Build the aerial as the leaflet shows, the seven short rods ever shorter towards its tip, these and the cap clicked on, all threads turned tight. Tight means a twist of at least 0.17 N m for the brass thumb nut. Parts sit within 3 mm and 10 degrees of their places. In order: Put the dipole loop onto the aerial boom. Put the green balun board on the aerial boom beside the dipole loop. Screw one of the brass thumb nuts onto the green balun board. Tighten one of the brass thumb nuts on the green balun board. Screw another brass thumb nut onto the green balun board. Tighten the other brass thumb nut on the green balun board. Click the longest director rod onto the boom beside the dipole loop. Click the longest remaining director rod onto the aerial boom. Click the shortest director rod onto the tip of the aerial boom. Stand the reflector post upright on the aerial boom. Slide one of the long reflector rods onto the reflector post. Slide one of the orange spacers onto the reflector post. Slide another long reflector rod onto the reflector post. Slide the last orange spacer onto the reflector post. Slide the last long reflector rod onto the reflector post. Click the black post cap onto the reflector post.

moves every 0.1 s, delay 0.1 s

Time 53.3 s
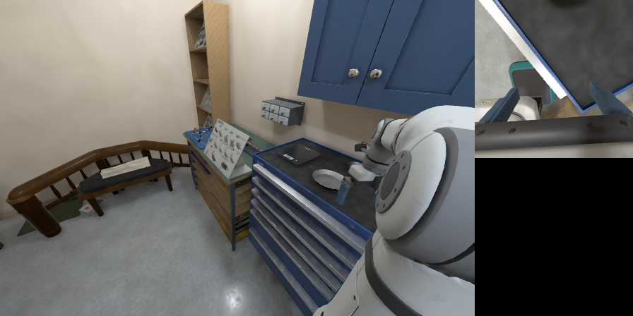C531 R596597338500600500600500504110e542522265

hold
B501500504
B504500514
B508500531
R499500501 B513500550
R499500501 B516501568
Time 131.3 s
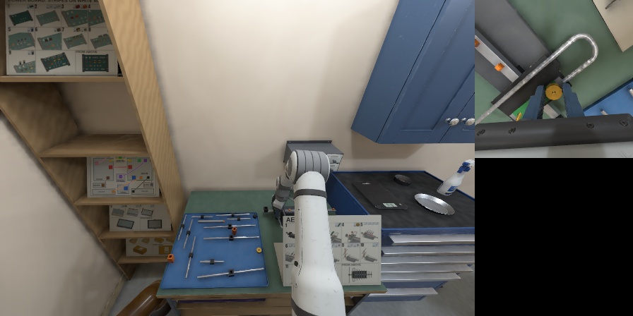C531 R558689403500600500445500416032e549565339

R499493500
R499482499
R488477497500494500500
R471481493500483500500
R455491488500475500500
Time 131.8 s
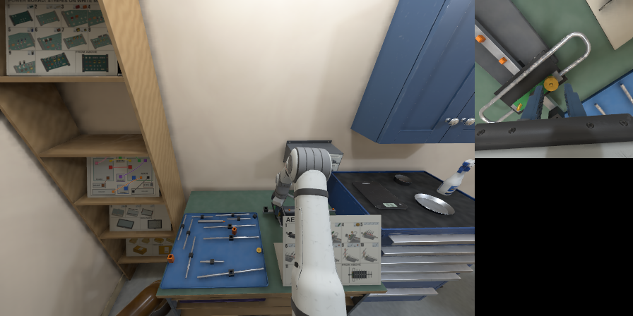C531 R552682402500600500453500412031e546559336

R449499483500471500500
R452503477500472500500
R458505472500475500500
R466506467500479500500
R473507461500483501500
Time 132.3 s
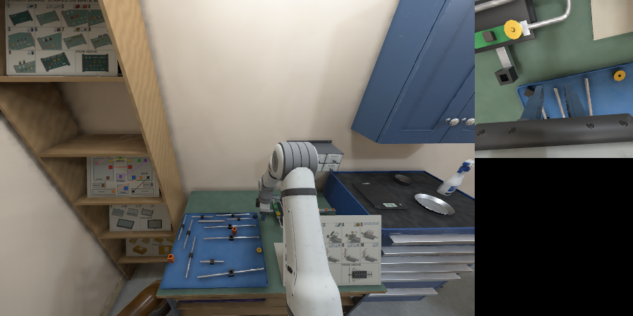C531 R531684389501600500497501400031e534553331

R481507455499487501500
R489508450499491500500
R496509447500495500500
R501510446
R503512455
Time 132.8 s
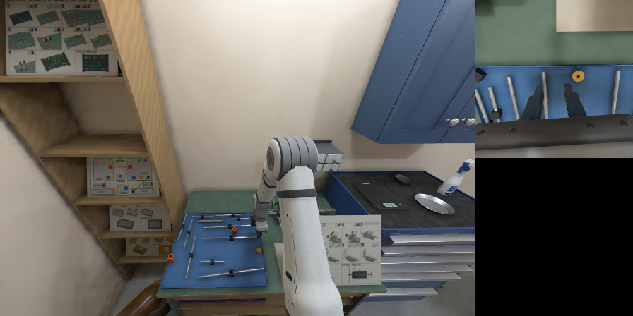C531 R526688365500600501512501401031e530547324

R503514474
R501513489499500500500
hold
hold
hold
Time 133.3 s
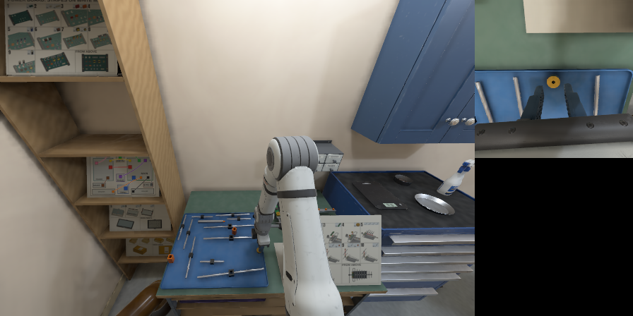C531 R526693357500600500512500401031e530548325

hold
R500509501500507500504
R500516500500512500500
R499520500500511500500
R499517500500506500500
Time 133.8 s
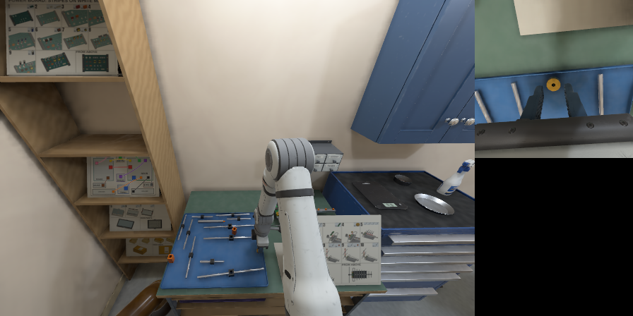C531 R526697357500600500501500400035e530550327

R500515499500503500500
R500513500
R500508500
hold
hold
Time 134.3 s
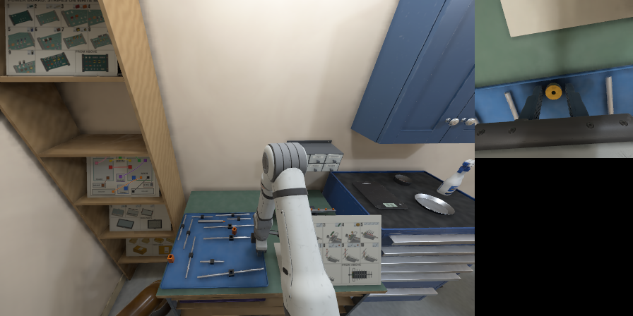C531 R526703357500600500497500400035e529556332

hold
hold
R500500500500500500465
hold
hold
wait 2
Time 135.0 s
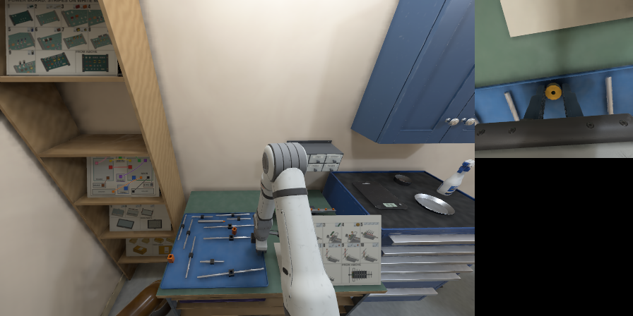C531 R526703357500600500497500400023e529556332

hold
R500492501
R500479502
R499470514
R497469534
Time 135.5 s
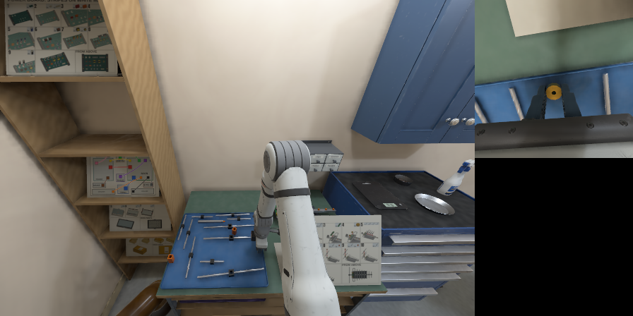C531 R526696360500600500497500400022e530551328

R497474551500498500500
R497479557500496500500
R499482555500491500500
R501484551500486500500
R505486544501480500500
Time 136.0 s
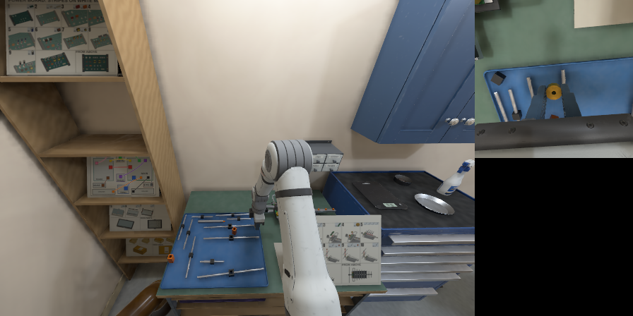C531 R525686383500600500506500400022e530552329

R508488537501474500500
R510490531501468500500
R513492525500462500500
R516494520500457500500
R518495516500454500500
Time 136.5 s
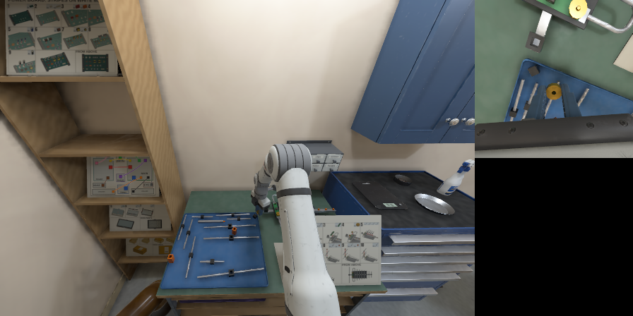C531 R530680401500600500563500422022e534558334

R518496514501453500500
R518495514501452500500
R518495514500451500500
R519495514500451499500
R518496514500452499500
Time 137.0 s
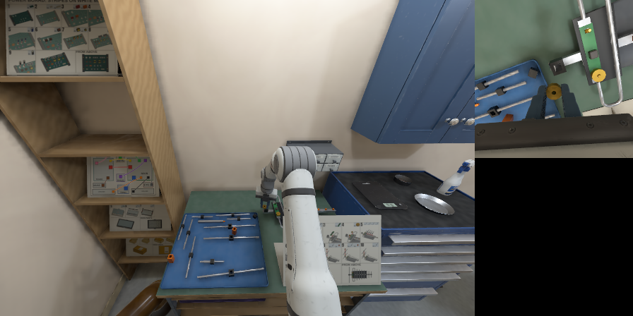C531 R538678408500600500599500486022e538560337

R518495514500452500500
R518495514500452500500
R519496514500452500500
R519496514501452500500
R518495514501451500500
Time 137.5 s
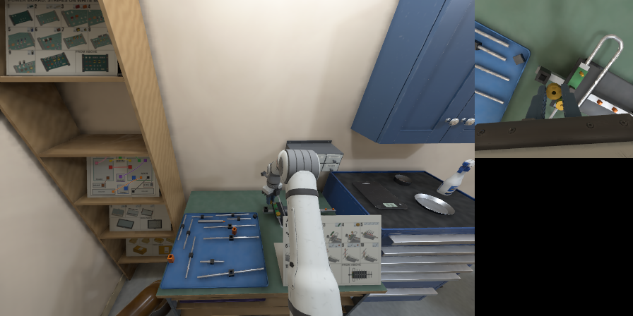C531 R549676415500600500571500571022e544565340

R518495514501451500500
R518496514500451499500
R517500513500456499500
R513509510500465500500
R509516507501476500500
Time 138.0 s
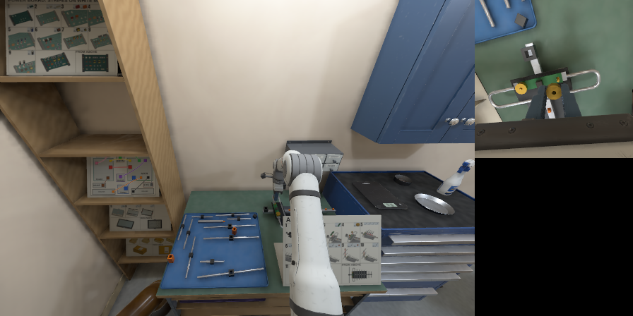C531 R556675422501600500505500600022e547569342

R505521503501487500500
R502516501
R500509500500499500500
hold
hold
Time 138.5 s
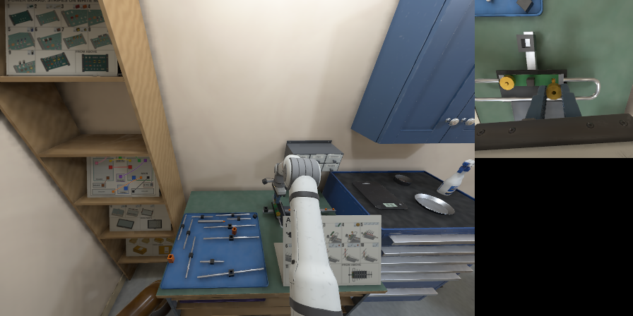C531 R558683423500600500489500599022e549574345

hold
R499504499500495500500
R498508499499491500500
R497510499499493500500
R497508500500497500500
R498506500
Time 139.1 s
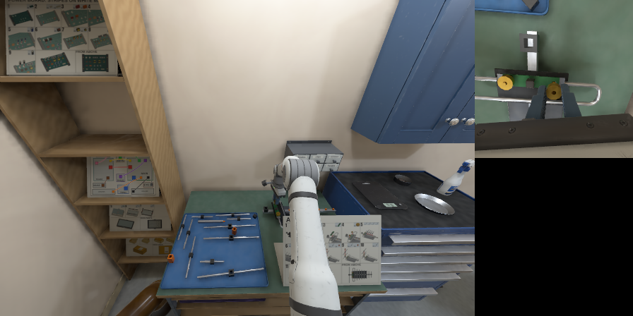C531 R557686423500600499480501598022e548577346

R500505500
R501506499
R501505499
R500503499
hold
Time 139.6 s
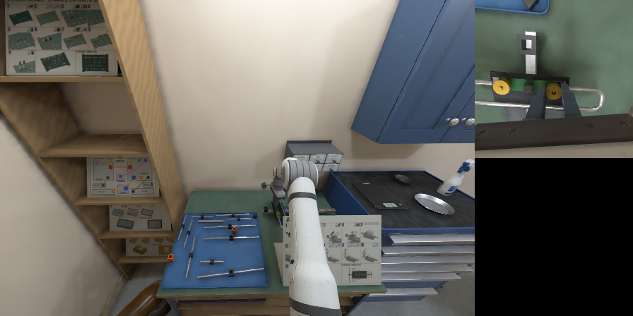C531 R557688423500600500480500598022e548578347

hold
R500502500500524500500
R500502500500549500500
R500502500500562500500
R500502500500563501500
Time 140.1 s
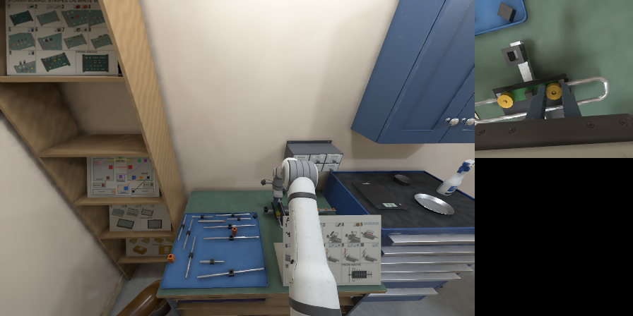C531 R557688423500600500522500598022e548578347

R500502500500563501500
R500501500500564500500
R500501500500564500500
R500501500500564500500
R500501500500563501500
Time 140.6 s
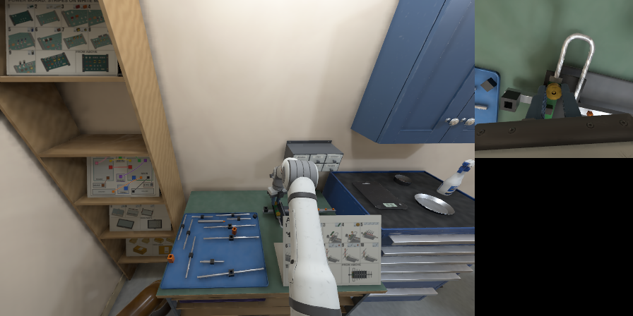C531 R557688423500600500599500514022e548578347

R500501500500563501500
R500501500500563500500
R500501500500563500500
R500501500500563501500
R500501500500563501500
